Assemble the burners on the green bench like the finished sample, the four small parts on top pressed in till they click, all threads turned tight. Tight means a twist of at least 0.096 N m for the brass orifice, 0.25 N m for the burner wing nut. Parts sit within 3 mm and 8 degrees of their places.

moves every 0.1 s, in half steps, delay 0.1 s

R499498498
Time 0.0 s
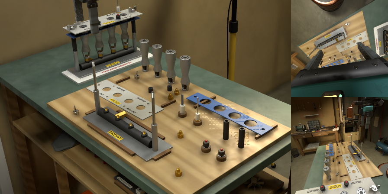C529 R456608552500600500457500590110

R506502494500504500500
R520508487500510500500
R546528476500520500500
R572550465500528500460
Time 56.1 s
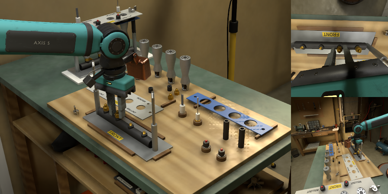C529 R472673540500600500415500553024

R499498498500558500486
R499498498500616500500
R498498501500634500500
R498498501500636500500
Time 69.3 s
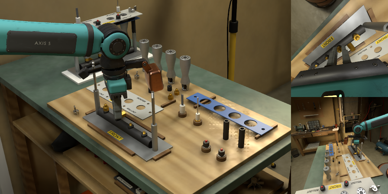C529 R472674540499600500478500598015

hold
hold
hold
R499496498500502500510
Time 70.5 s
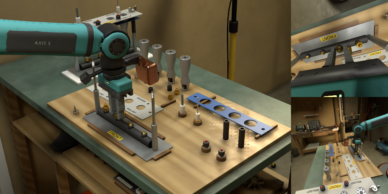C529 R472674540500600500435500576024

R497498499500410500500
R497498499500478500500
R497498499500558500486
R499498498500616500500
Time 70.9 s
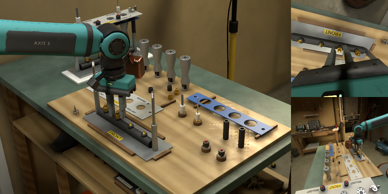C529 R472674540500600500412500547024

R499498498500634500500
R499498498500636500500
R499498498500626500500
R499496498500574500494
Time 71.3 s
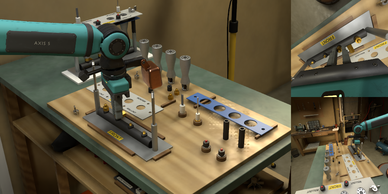C529 R472674540500600500463500593015

R499496498500514500500
R499496498499472498500
R499496498500458500500
R499496498500454500500
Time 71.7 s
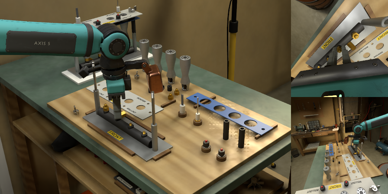C529 R472674540500600500484500599015

R499496498500450500510
R499496498499426498509
R499498498500396500500
R498498501500374500500
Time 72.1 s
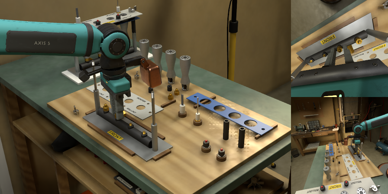C529 R472674540500600500457500590024

R498498501500376500500
R497498499500448500500
R499498498500538500486
R499498498500608500500
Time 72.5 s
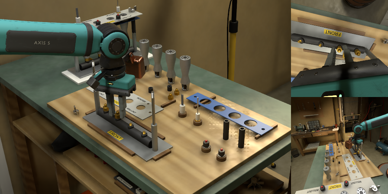C529 R472674540500600500410500544024

R499498498500632500500
R499498498500636500500
R499498498500630500500
R499498498499582498494
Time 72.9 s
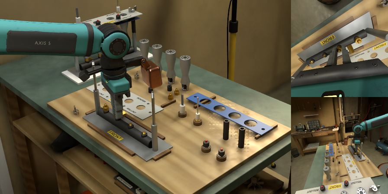C529 R472674540499600500470500595016

R499498498500464500500
R497498499500432500504
hold
hold
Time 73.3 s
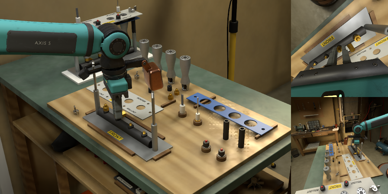C529 R472674540499600500467500594016

R499498498500498500504
R499498498500508500490
R499498498500524500500
R499498498500538500500
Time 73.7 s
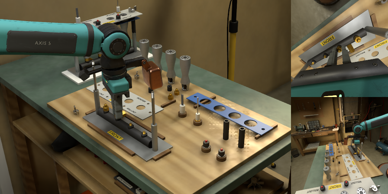C529 R472674540499600500465500594015

R499498498500548500500
R499498498500542500500
R499498498500526500500
hold
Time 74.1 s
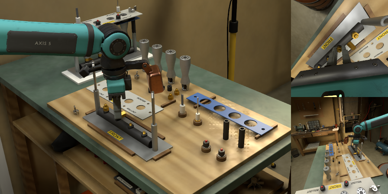C529 R472674540499600501490499600016

R499498498499506498500
hold
hold
hold
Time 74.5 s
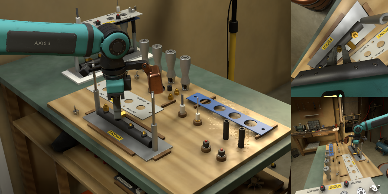C529 R472674540500600500493500600016

R499498498500502500514
hold
hold
hold
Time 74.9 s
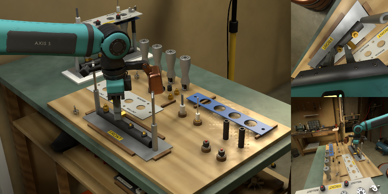C529 R472674540499600500493500600030

R497488499
R497470499
R505456509500508500500
R521452522500524500500
R542462542500546500497
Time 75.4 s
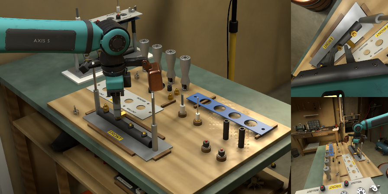C529 R473670540500600500495500600030

R564474562500566500500
R575486576500580500500
R582496584500586500500
R583502585500588500500
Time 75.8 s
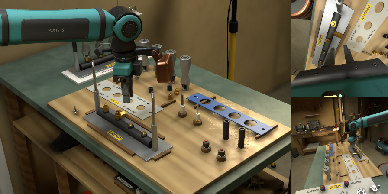C529 R482665549499600500530500595027

R583508583500588500500
R582514584500588500500
R582518584499588498500
R579524579499584498500
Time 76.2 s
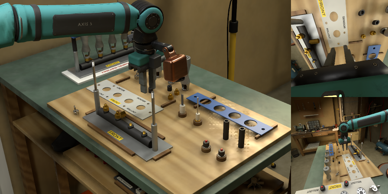C529 R497666565499600500575500566027

R570528572502576499500
R556532557502560499500
R537532538502542499500
R521528520500524500500
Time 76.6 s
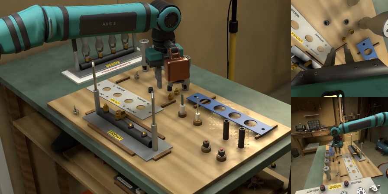C529 R510671578500600500597500524027

R509516506
R501506502
hold
hold
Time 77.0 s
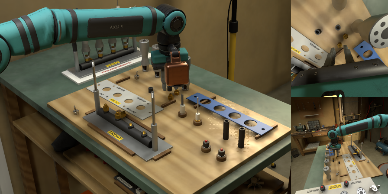C529 R513675581500600500599500514027

R499498498
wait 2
R501512497500502500500
R501526497
R501534497
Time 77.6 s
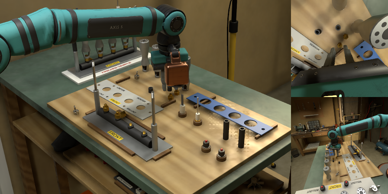C529 R513676581500600500599500514027

R499530498
R499524498
R499518498
R500510500
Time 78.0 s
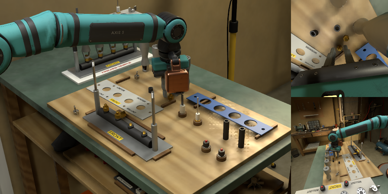C529 R513682581500600500599500513027

hold
hold
R499498498500500500484
hold
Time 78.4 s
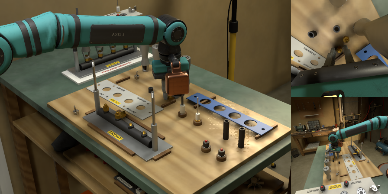C529 R514684581500600500599500513027

hold
hold
hold
R497498499500500500494
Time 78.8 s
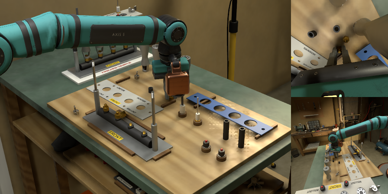C529 R514684581500600500599500513016

hold
hold
R498474497
R496450493500492500500
R487428480502468499500
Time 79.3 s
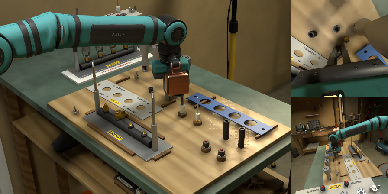C529 R514684581500600500599500513015

R477426462502440499500
R468436447500416500500
R463450440499402498500
R461464440499396498500
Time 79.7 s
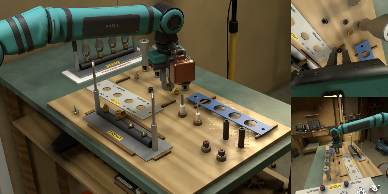C529 R511671575500600500591500542015

R460472438500396500500
R460478435500396500500
R460480435500394500500
R461484437500394500500
